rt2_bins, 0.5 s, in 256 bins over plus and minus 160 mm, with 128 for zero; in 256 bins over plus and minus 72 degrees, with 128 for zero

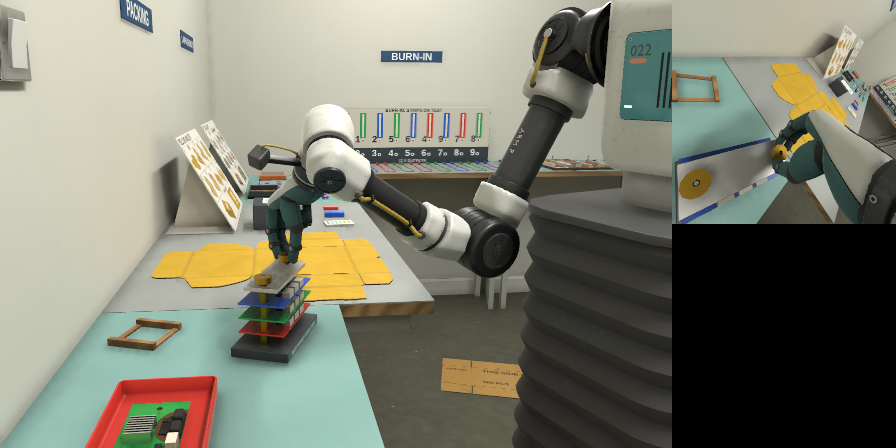R 430 -365 931, 0 0 -100, 11 -99 0, 19, tips 14 29 124, 24 63 125, 6 63 125, -10 42 56, -22 41 51. Base. Camera 757 500 1190, -42 -88 -22, -90 43 0

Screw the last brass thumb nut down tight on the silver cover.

0 128 127 127 128 128 188 184 126 113 131 129 138 130 128 138 130 128 128 128 128 128 128 128 128 128
